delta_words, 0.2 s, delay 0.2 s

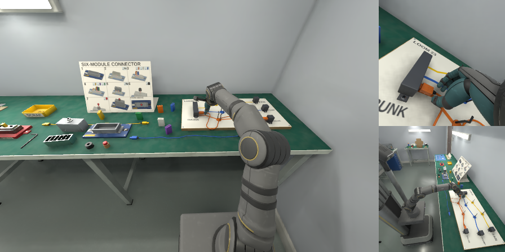R 99 430 614, -15 99 4, 27 0 96, 21, tips 13 23 104, 18 56 105, 3 56 105. Base. Camera 475, 0 66 75, 100 0 0

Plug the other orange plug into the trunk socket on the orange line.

R left 3 down 2 close 12t500505500i500495500m500492500 B500500500
